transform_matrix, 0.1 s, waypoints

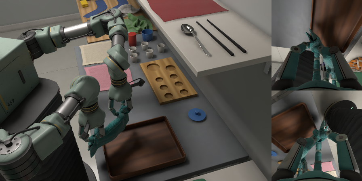R 435 -31 158, -1 0 -100, -95 31 1, 12, tips 0 1 144, 18 8 143, -14 15 144. L 484 117 160, 0 0 -100, 95 -31 -1, 12, tips 0 -2 139, 14 -13 149, -18 -10 149. Base. Camera 806 -558 899, -27 71 -65, 95 31 -6
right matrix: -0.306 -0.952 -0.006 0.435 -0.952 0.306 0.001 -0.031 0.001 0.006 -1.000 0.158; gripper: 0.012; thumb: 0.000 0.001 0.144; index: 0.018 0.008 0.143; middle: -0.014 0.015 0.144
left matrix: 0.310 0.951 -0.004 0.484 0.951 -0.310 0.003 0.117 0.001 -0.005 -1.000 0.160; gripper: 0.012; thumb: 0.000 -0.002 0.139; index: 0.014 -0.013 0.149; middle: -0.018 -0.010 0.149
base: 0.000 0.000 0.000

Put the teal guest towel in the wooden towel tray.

right matrix: -0.307 -0.952 -0.007 0.435 -0.952 0.307 -0.002 -0.031 0.004 0.006 -1.000 0.158; gripper: 0.000; thumb: 0.000 0.018 0.133; index: -0.001 0.000 0.133; middle: 0.004 -0.003 0.131
left matrix: 0.310 0.951 -0.004 0.485 0.951 -0.310 0.001 0.118 0.000 -0.004 -1.000 0.160; gripper: 0.000; thumb: 0.000 -0.008 0.135; index: 0.010 -0.006 0.147; middle: -0.010 -0.006 0.146
base: 0.002 -0.005 -0.113
